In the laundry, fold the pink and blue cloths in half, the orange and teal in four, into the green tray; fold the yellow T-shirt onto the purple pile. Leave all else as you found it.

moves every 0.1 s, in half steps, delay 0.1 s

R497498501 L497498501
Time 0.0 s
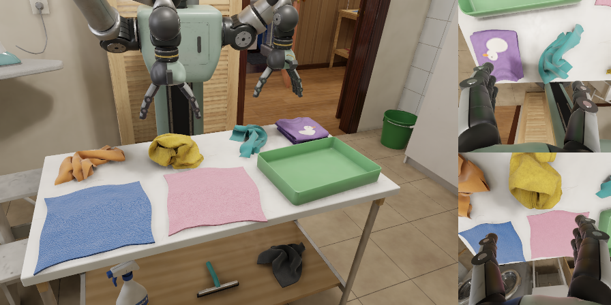C531 R460591464500600500597500524126t500425645i523574647m500574647r477574647e394506497 L542596519500600500403500476126t500576645i523426647m500426647r477426647e574503585

hold
L502496501498498499500
L506494500497496501500
L511492498497492503500
L516490495494488504500
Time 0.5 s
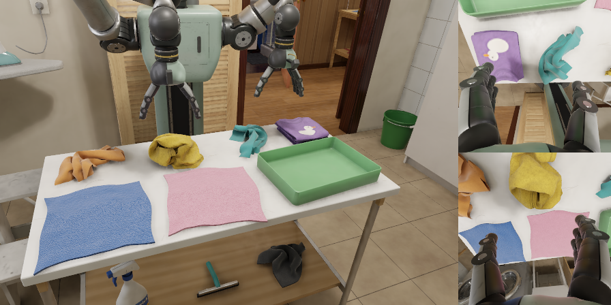C531 R460591464500600500597500524126t500425645i523574647m500574647r477574647e394506497 L543595519499600499403499474126t500576645i523426647m500426647r477426647e575503586

L521488494492486506500e509508524
L525484496492484506500
L529482495491480508500
L534484494490478511500e518524534
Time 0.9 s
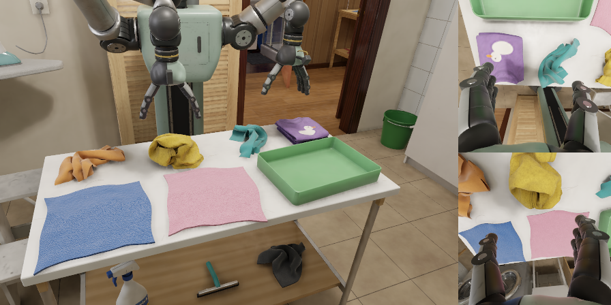C531 R460591464500600500597500524126t500425645i523574647m500574647r477574647e394506497 L549592517495600493407493463126t500576645i523426647m500426647r477426647e577506591

L538484494488476511500e518526540
L542484493487474513500e520532541
L542486495489472515500e523538539
L544488494487472519500e523542539
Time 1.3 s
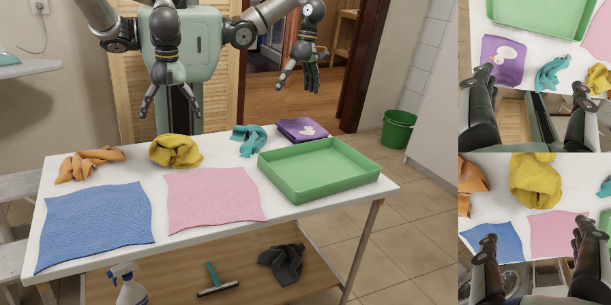C531 R460591464500600500597500524126t500425645i523574647m500574647r477574647e394506497 L558589515487598483417480447126t500576645i523426647m500426647r477426647e582512600

L544492494487472521500e523550537
L542496493487472521500e524558534
L541500491488472523500e526564530
L536506487489472526500e524566523
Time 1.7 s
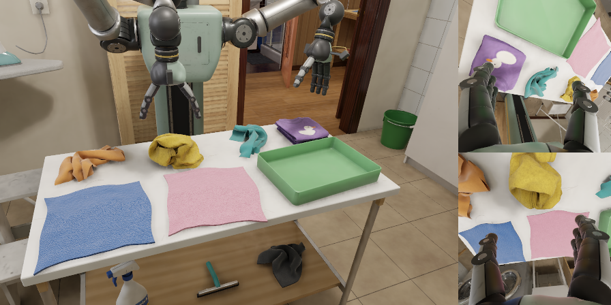C531 R460591464500600500597500524126t500425645i523574647m500574647r477574647e394506497 L567588513476592469435462434126t500576645i523426647m500426647r477426647e587524610

L530512485488474528500e522574516
L524518481490478528500
L517522474492480531500
L507528467494482532500e520586484
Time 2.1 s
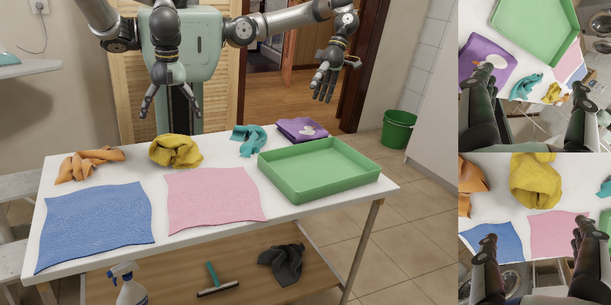C531 R460591464500600500597500524126t500425645i523574647m500574647r477574647e394506497 L573591508464583457459444428126t500576645i523426647m500426647r477426647e593541614

L495532460497484533500e518584470
L479538455502486537500e514584458
L462544449506490538500e512582445
L445546443511494537500e507574430
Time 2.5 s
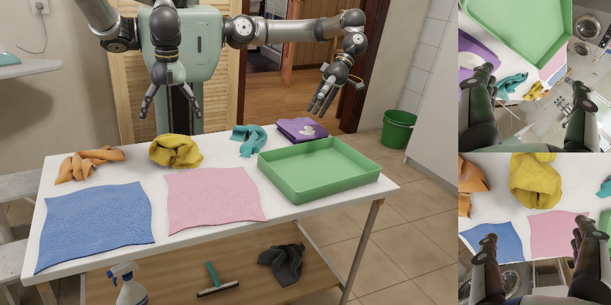C531 R460591464500600500597500524126t500425645i523574647m500574647r477574647e394506497 L571599498448570452484436425126t500576645i523426647m500426647r477426647e596559608

L426542437515498537500e501566416
L414540435518502534500e497556402
L404534434520504528500e490542397
L397528436523508520500e482526392
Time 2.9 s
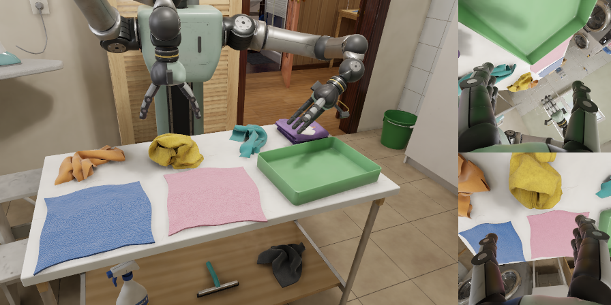C531 R460591464500600500597500524126t500425645i523574647m500574647r477574647e394506497 L554608484430560460500444417126t500576645i523426647m500426647r477426647e597574590

L393522441525510515500e475514386
L390516444525510508500e469502386
L393512449525510502500e464484389
L399510455525512496500e456468392
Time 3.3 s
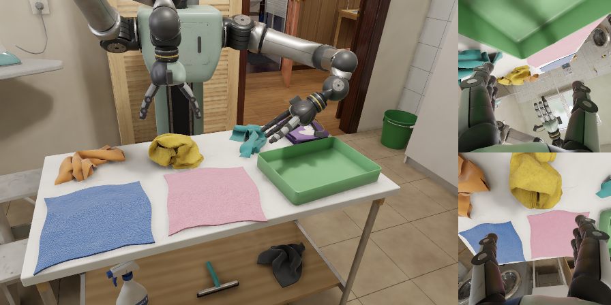C531 R460591463500600500597500524126t500425645i523574647m500574647r477574647e394506497 L530613471422558477498461408126t500576645i523426647m500426647r477426647e592577566

L407506462523510489500e452458397
L416504467520508484500e448450404
L428500469518506479500e443440413
L442500472517504474500e438432420
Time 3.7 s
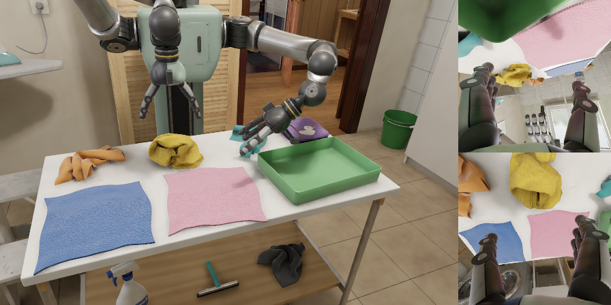C531 R460591463500600500597500524126t500425645i523574647m500574647r477574647e394506497 L513615463426566492489477403126t500576645i523426647m500426647r477426647e582568544

L455496472515500469500e433430429
L469492475513496467500e430428438
L482492477512494466500e429426448
L496492482512490466500e431428460
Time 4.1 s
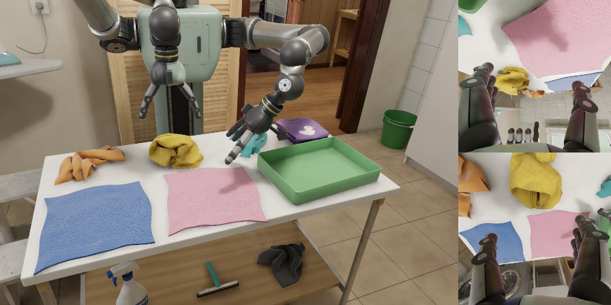C531 R460591463500600500597500524126t500425645i523574647m500574647r477574647e394506497 L504615456445583502486493401126t500576645i523426647m500426647r477426647e568553529

L505492485511486468500e436436470
L513490487510484470500e439444475
L521490488508482471500e441450480
L525486487505482472500e444454485
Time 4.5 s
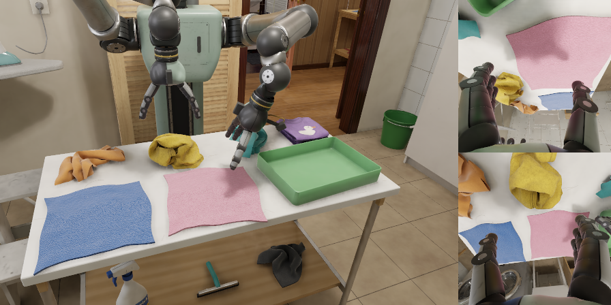C531 R460591464500600500597500524126t500425645i523574647m500574647r477574647e394506497 L507614453465594505496504400126t500576645i523426647m500426647r477426647e555538522

L525480487503482473500e447458488
L525476489502482475500e451464490
L527474490501484477500e454470493
L527474490499486478500e457472496
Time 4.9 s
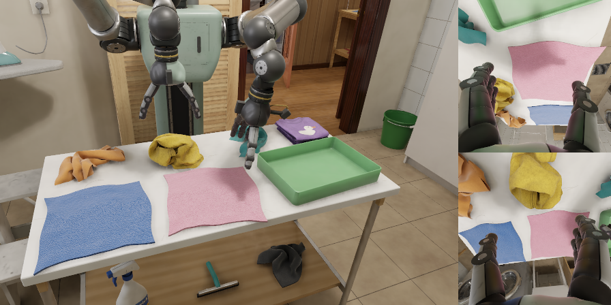C531 R460591464500600500597500524126t500425645i523574647m500574647r477574647e394506497 L513610449484599504512505401126t500576645i523426647m500426647r477426647e545529520

L522476491498486482500e463476498
L519476494498488487500e469482498
L516478495498492489500e473488497
L514482496497494490500e479492495
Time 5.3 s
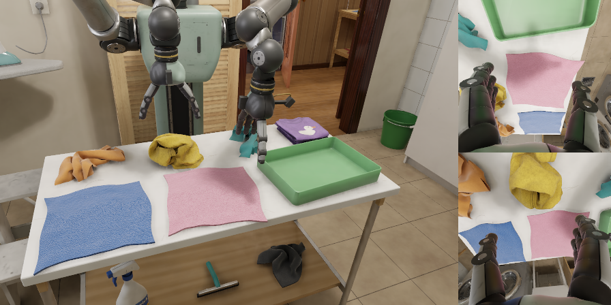C531 R460591464500600500597500524126t500425645i523574647m500574647r477574647e394506497 L519605447496600501521502402126t500576645i523426647m500426647r477426647e538522520

L509488499498494493500e482496496
L504494501
hold
hold
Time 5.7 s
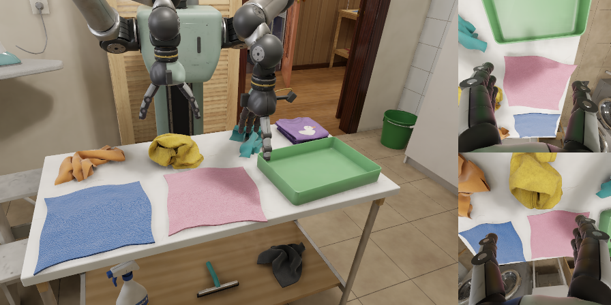C531 R460591463500600500597500524126t500425645i523574647m500574647r477574647e394506498 L521603446500600500525500403126t500576645i523426647m500426647r477426647e535521521

hold
hold
L499498504
L498498506
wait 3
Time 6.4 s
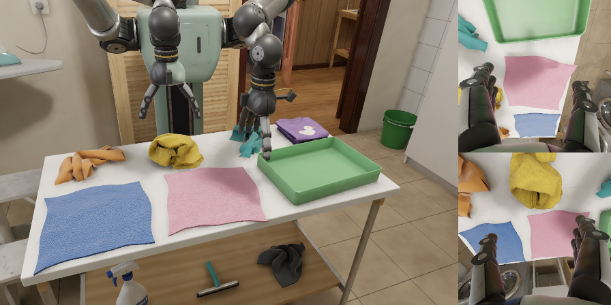C531 R460591464500600500597500524126t500425645i523574647m500574647r477574647e394506498 L520603446500600500525500403126t500576645i523426647m500426647r477426647e535520521

R501500496500494500500t500502500i500499500m500499500r500499500 Lt500498501i500501501m500501501r500501501
R502500488500488500500t500507502i500497501m500497501r500497501 Lt500493502i500504501m500504501r500504501
R505502480500482500500t500502500i500497500m500497500r500497500 L499500502t500497500i500503500m500503500r500503500
R505504474500476500500t500503501i500498500m500498500r500498500 L498500499t500497501i500502500m500502500r500502500
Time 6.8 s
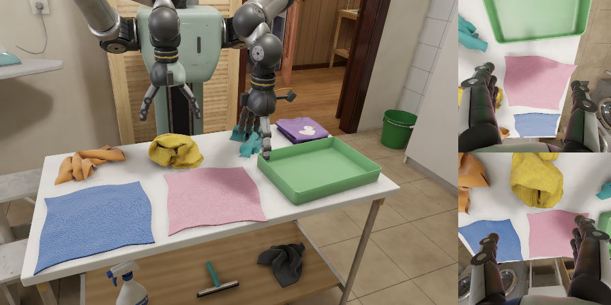C531 R460591461501600500595500530126t500428646i523572647m500572647r477572647e395506497 L520603446500600500525500403126t500572646i523428647m500428647r477428647e535520521

R505506472500474500500t500512503i500494502m500494502r500494502 L498500499t500488504i500506502m500506502r500506502
R505506472498474499500t500501499i500499499m500499499r500499499 L497502501t500500499i500501499m500501499r500501499
R506506475498474499500t500501498i500497499m500497499r500497499 L497504501t500499498i500503499m500503499r500503499
R506508475500474500500t500498498 L498504499t500501497i500502498m500502498r500502498
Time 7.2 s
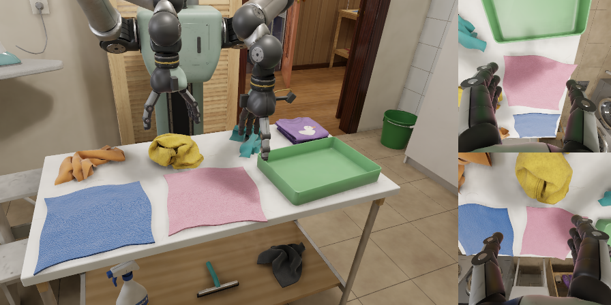C531 R462593456501600500589500546116t500434647i523568648m500568648r477568648e399507497 L520604446500600500525500403116t500566648i523432648m500432648r477432648e535521520

R506510475500474500500t500501498i500497499m500497499r500497499 L498504499i500503499m500503499r500503499
R504512476498476499500t500503499i500495500m500495500r500495500 L498506499t500497499i500504500m500504500r500504500
R503512478498476499500t500503500i500495500m500495500r500495500 L498506499t500497500i500505500m500505500r500505500
R503512478500474500500t500505500i500495500m500495500r500495500 L496506499501500498500t500495500i500505500m500505500r500505500
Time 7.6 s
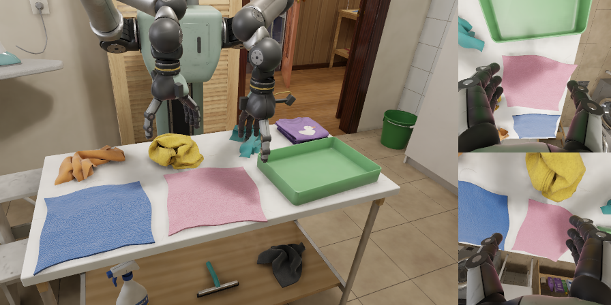C531 R463596449501600500577500564111t500434645i523563647m500563647r477563647e403508496 L520605445500600500525500403112t500566645i523436647m500436647r477436647e534522520

R505512479500474500500t500503500i500495500m500495500r500495500 L496506499t500497500i500505500m500505500r500505500
R505514479498474499500t500504500i500495500m500495500r500495500e522520486 L498508499t500496500i500505500m500505500r500505500
R505516480498474499500t500506500i500495500m500495500r500495500e520522486 L500508500t500494500i500505500m500505500r500505500
R505518480500474500500t500504500i500495500m500495500r500495500e521522488 L498508499t500491500i500505500m500505500r500505500
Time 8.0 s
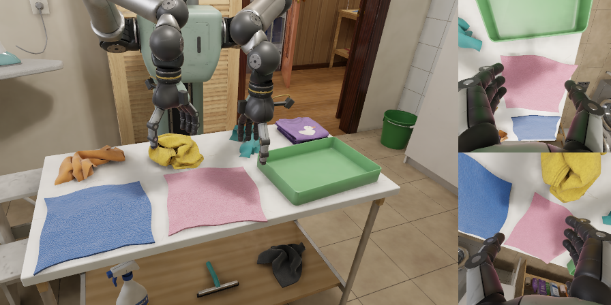C531 R464599444501600500562500578101t500438645i523557646m500557646r477557646e407511495 L519607444500600500525500403102t500562645i523442646m500442646r477442646e533523519

R505518480500474500500t500506500i500495500m500495500r500495500e523522489 L496508499t500491499i500505500m500505500r500505500
R504518482500476500500t500508500i500495500m500495500r500495500e519524487 L497510497t500492499i500505500m500505500r500505500
R503518484498474499500t500509500i500495500m500495500r500495500e519524487 L497512497t500494500i500505500m500505500r500505500
R503518484498474499500t500501500i500497500m500497500r500497500e518524489 L498510499t500499500i500505500m500505500r500505500
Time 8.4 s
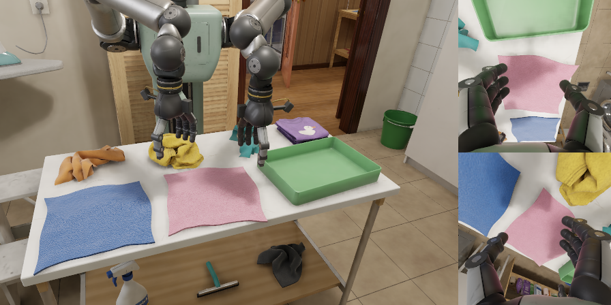C531 R465603439500600500545500589088t500446645i523552646m500552646r477552646e411515492 L519609443500600501525500403086t500552645i523448646m500448646r477448646e532524517

R503518484500476500500t500510500i500492500m500492500r500492500e519528487 L498510499i500506500m500506500r500506500
R503520486500474500500t500498499i500497500m500497500r500497500e520530486 L498510499t500498500i500505500m500505500r500505500
R503520486500474500500t500502499i500495500m500495500r500495500e520526490 L497512497t500497500i500505500m500505500r500505500
R503520486500474500500t500503499i500495500m500495500r500495500e520526492 L497514497t500495500i500505500m500505500r500505500
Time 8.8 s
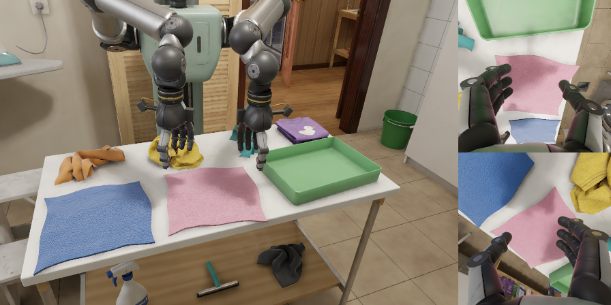C531 R466608435500600500526500596079t500450645i523546646m500546646r477546646e414520490 L519612442500600500525500403079t500551645i523454646m500454646r477454646e532526516

R504520487498474499500t500508500i500495500m500495500r500495500e519524494 L498512499t500492500i500505500m500505500r500505500
R504522489498474499500t500510500i500495500m500495500r500495500e518526491 L498512499t500495500i500505500m500505500r500505500
R501520490500478500500t500509500i500495500m500495500r500495500 L498514499t500493500i500505500m500505500r500505500
R501524490500480500500t500505500i500495500m500495500r500495500 L499516497t500492500i500505500m500505500r500505500
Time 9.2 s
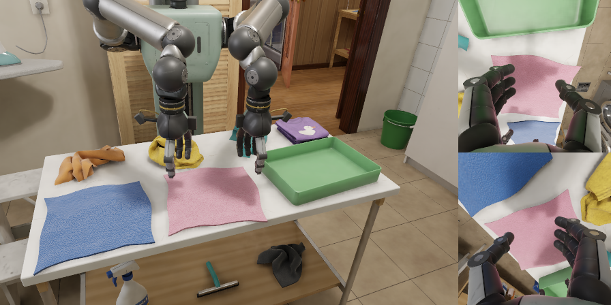C531 R467613432500600500507500600066t500457645i523541646m500541646r477541646e417524488 L518615441500600500525500403068t500545645i523460646m500460646r477460646e531529515

R503526491498482499500t500505500i500495500m500495500r500495500e517534489 L497522497t500495500i500505500m500505500r500505500
R503528491498482499500t500505500i500495500m500495500r500495500e517540487 L497524497t500495500i500505500m500505500r500505500
R501532492500482500500t500505500i500495500m500495500r500495500e516536491 L497526497t500495500i500505500m500505500r500505500
R500534494500480500500t500505500i500495500m500495500r500495500 L497528497t500495500i500505500m500505500r500505500
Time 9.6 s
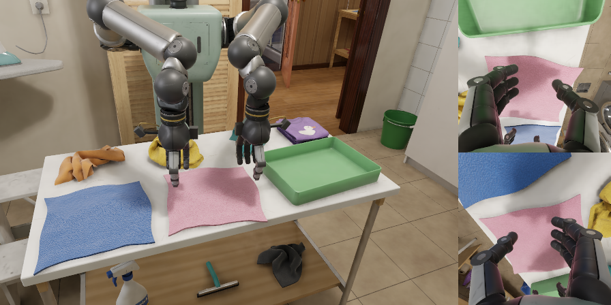C531 R468619429500600500493500600055t500462645i523535646m500535646r477535646e419530486 L518620439500600501525500403056t500539645i523465646m500465646r477465646e530532514

R502534494500480500500t500505500i500495500m500495500r500495500 L499530497t500495500i500505500m500505500r500505500
R502534494500482500500t500505500i500495500m500495500r500495500e515538492 L499530497t500495500i500505500m500505500r500505500
R501528496498486499500t500505500i500495500m500495500r500495500e509532492 L499526497t500495500i500504500m500504500r500504500
R499522497498490499500t500502500i500499500m500499500r500499500e506522496 L498518499t500495500
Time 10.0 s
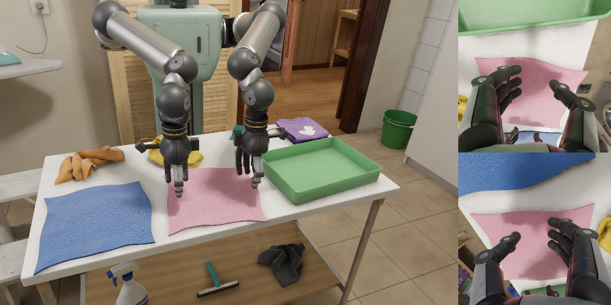C531 R468627427500600500478500598044t500467645i523529647m500529647r477529647e421536485 L517627438500600501524501403045t500534645i523471646m500471646r477471646e529536512

Rt500508498i500496499m500496499r500496499 L497508501t500493499i500503500m500503500r500503500
R499500504t500501500i500499500m500499500r500499500 Lt500488497i500506499m500506499r500506499
Rt500502500i500499500m500499500r500499500 Lt500499500i500501500m500501500r500501500
Rt500507499i500496500m500496500r500496500 Li500499500m500499500r500499500
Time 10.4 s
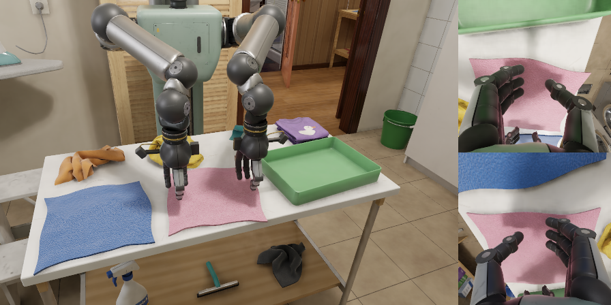C531 R468629426500600500475500597037t500472644i523527646m500527646r477527646e421538484 L517629438500600500524500403032t500525644i523476646m500476646r477476646e529538511

Rt500500501i500500501m500500501r500500501
Ri500501500m500501500r500501500
Rt500497501
R498498506i500501500m500501500r500501500
hold
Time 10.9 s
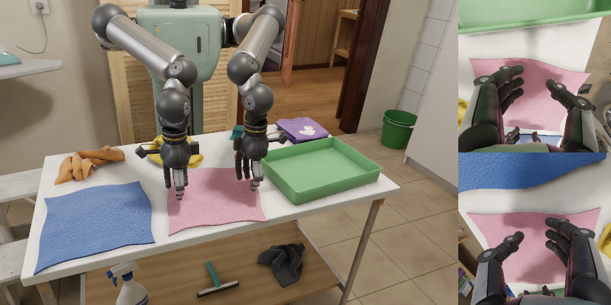C531 R468629426500600500475500597036t500472645i523526646m500526646r477526646e421538484 L517629438500600500524500403037t500528645i523474646m500474646r477474646e529538511

hold
hold
R499500504 L501502504
R499504504 L501504504
R499508502 L498508506
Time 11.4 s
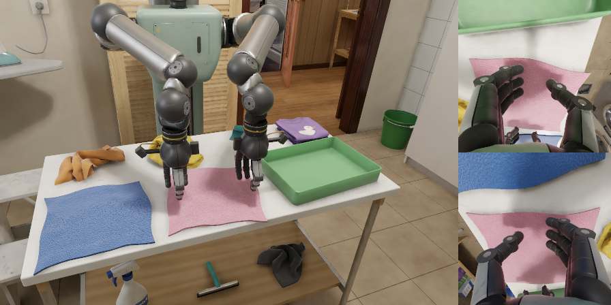C531 R468629427500600500475500597037t500472645i523527647m500527647r477527647e421537484 L517630438500600500524500403037t500529645i523474646m500474646r477474646e529538511

R499510502 L498512506
R499512504e510526495 L500514506
R499512504e508528494 L500514506
R499514504 L500514506
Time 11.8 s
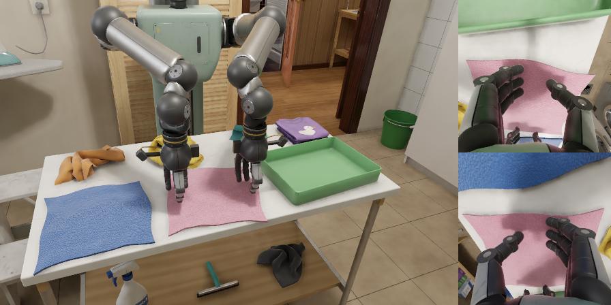C531 R468632427500600500475500597037t500472645i523527647m500527647r477527647e421540484 L517632438500600500524500403037t500529645i523474646m500474646r477474646e530539511

R499512504 L500512506
R499508504 L501508504e496520494
R499506504 L499506504e496520494
L499504504e495514496
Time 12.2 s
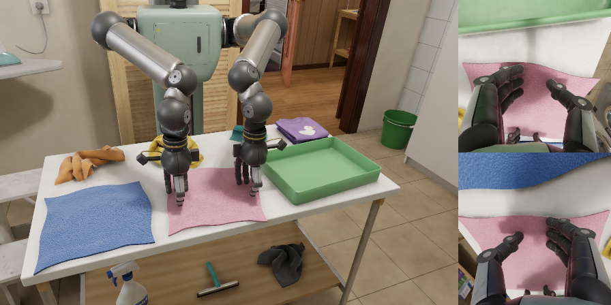C531 R468634427500600500475500597037t500472645i523527647m500527647r477527647e421542483 L517635438500600500524500403037t500529645i523474646m500474646r477474646e531541511

Le493512496
hold
hold
hold
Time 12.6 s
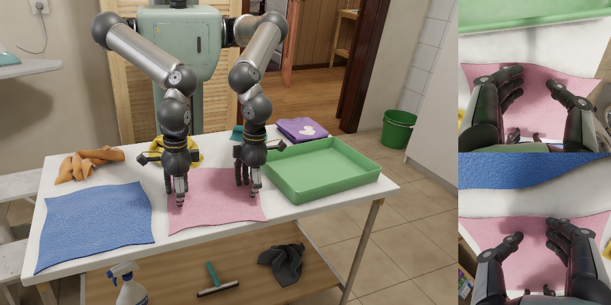C531 R468635427500600500475500597037t500472645i523527647m500527647r477527647e421542483 L517636439500600500524500403037t500529645i523474646m500474646r477474646e531543511

hold
R499500502 L499500504
R499502502
R499504504r500501500 L499502504
Rm500501500
R499504502 L501502503
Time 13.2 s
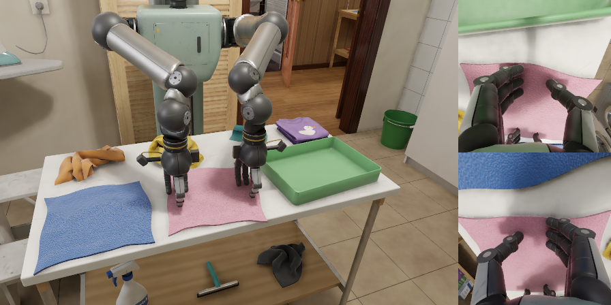C531 R468635427500600500475500597037t500472645i523527647m500527647r477527647e421543483 L517636439500600500524500403037t500529645i523474646m500474646r477474646e531543511

Ri500501500 L501500503
hold
Rt500499500
hold
L499500504
L499502504
L499502502
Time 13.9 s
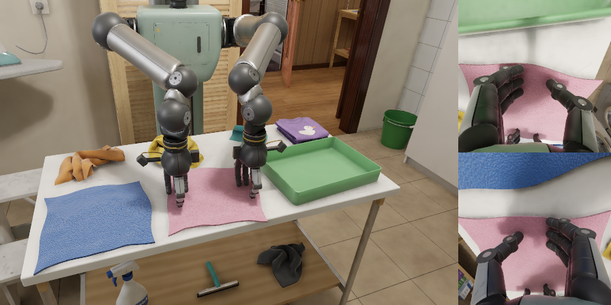C531 R468635427500600500475500597038t500471645i523527646m500527646r477527646e421543483 L517636439500600500524500403037t500529645i523474646m500474646r477474646e531543511

L499502502
Li500499500
Lm500499500r500499500
Li500499501
Ri500501501m500501501
Rt500501500i500500501m500500501r500500501 Lt500499500i500500501r500500501
Rt500503499i500499500m500499500r500499500 Lt500497499i500501499m500501500r500501500
Rt500507498i500497499m500497499r500497499 L499502504t500493499i500503499m500503500r500503500
hold
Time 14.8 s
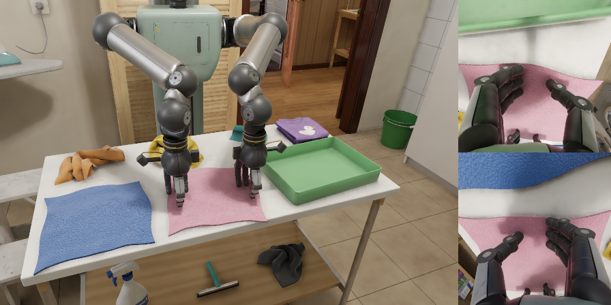C531 R468635427500600500475500597037t500472645i523527647m500526647r477527647e421543483 L517637439500600500524500403037t500528645i523474647m500473646r477474647e531543511

Rt500504500r500498500 L501502503t500496499
Rt500503500i500498500m500498500r500498500 Lt500497499i500503500m500502500r500503500
Rt500505499i500496500m500496500r500496500 Lt500498500i500502500m500502500
Rt500507498i500495499m500495499r500495499 Lt500498500i500502500m500502500
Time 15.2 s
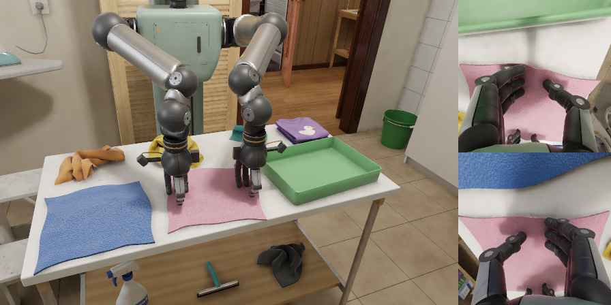C531 R468635427500600500475500597030t500477644i523525646m500525646r477525646e421543483 L517637439500600500524500403029t500523644i523476646m500476646r477476646e531544511

Rt500510497i500493499m500493499r500493499 L499502502t500494498i500504499m500504499r500504499
Rt500511497i500493499m500493499r500493499 Lt500491498i500506499m500506499r500506499
Rr500494499 Lt500488496i500507498m500507498r500507498
Ri500495500m500495500r500495500 Lt500488496i500507499m500507499r500507498
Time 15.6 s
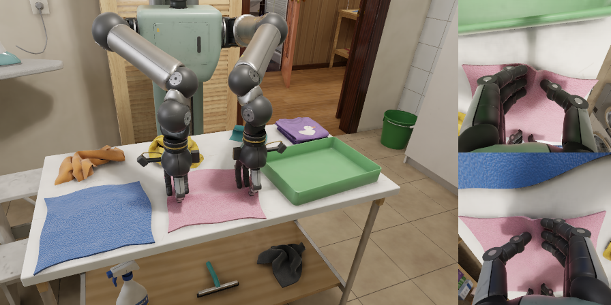C531 R468635427500600500475500597012t500487641i523517645m500517645r477518645e421543483 L517637439500600500524500403018t500517642i523481645m500481645r477481646e531544511

Rt500503500 Lt500490497i500507499m500507499r500507499
R499500502t500501500
Rt500501501r500498500 Lt500497500
Rt500502500i500498500m500497500r500497500 Li500502500m500503500r500503500
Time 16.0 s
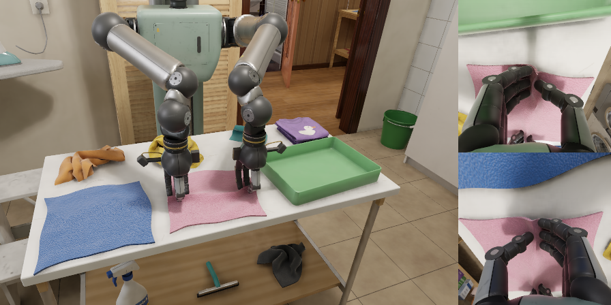C531 R468635427500600500475500597008t500489642i523514645m500515645r477514645e421543483 L517637439500600500524500403004t500508640i523488644m500486645r477487645e531544511

Rt500503500 Lt500499501i500501501r500502500
Rt500505498i500497499m500495499r500496499 Lt500498500i500502501r500503500
Rt500509497i500495499m500493498r500494498 Lt500496499i500503500m500505499r500503499
Rt500511496i500494499m500492498r500493498 Lt500493498i500504499m500506499r500505499
Rt500513494i500493498m500490497r500491497 Lt500492497i500505498m500507498r500506498
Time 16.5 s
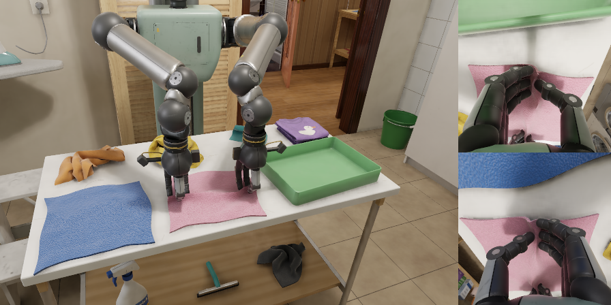C531 R469635427500600500475500597004t500492641i523511644m500514645r477512645e421543483 L517637439500600500524500403003t500508641i523489645m500487645r477489645e531544511

Rt500514492i500492497m500488496r500490497 Lt500489495i500506498m500509497r500507498
Rt500514493 Lt500486493i500507497m500511496r500508497
Rt500515492i500494498m500487496r500491497 Lt500484492i500507498m500513496r500509497
Rt500516491m500486495r500490496 Lt500482490i500508497m500514495r500510496
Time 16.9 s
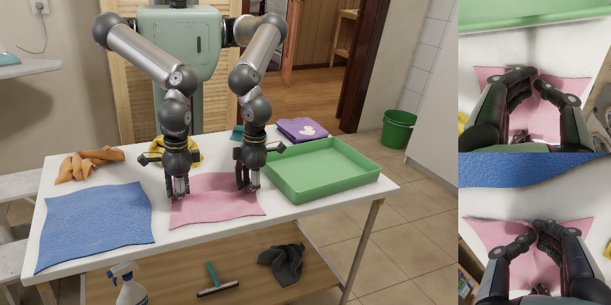C531 R469635427500600500475500597001t500495641i523505643m500513645r477509644e421543483 L517637439500600500524500403002t500507641i523494643m500487646r477490645e531544511

Rt500516491i500495498 L501502504m500515495r500511496
Rt500517491m500485495r500490496 Lt500482490
hold
Ri500495498 Lt500481489i500506498m500516494
Rt500517490r500489496 Lr500511495
hold
